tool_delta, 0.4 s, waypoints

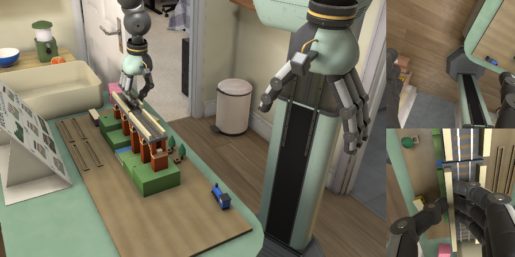R -161 536 1037, -6 100 -2, -87 -6 -49, 2, tips 0 -10 144, 23 9 146, 0 9 146, -23 9 147. L 182 285 491, 0 100 0, -76 0 65, 126, tips 0 76 145, 23 -74 147, 0 -74 147, -23 -74 147. Base. Camera 729, 1 53 85, 100 -2 0

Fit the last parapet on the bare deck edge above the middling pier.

R500500506500500500498t500518491i500489495m500489495r500488495 L500500500500500500500 B500500500
